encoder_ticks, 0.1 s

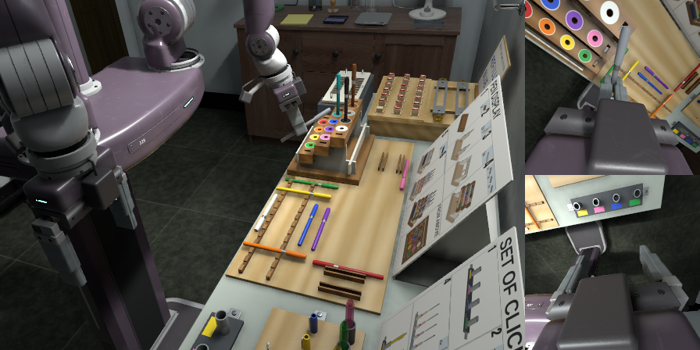R joints 39 3 14 135 0 28 -39, 251 -342 1095, 0 0 -100, 0 -100 0, 94. L joints 12 2 59 117 -2 -18 19, 336 244 964, 33 6 -94, 47 -88 11, 8. Torso joints 815. Base. Camera 612 -634 1459, -33 76 -56, 93 35 -8
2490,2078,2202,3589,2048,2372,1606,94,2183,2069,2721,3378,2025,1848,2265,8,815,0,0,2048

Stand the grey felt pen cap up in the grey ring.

2489,2078,2202,3589,2047,2371,1607,94,2262,2030,2761,3399,2042,1724,2204,0,815,0,0,2048
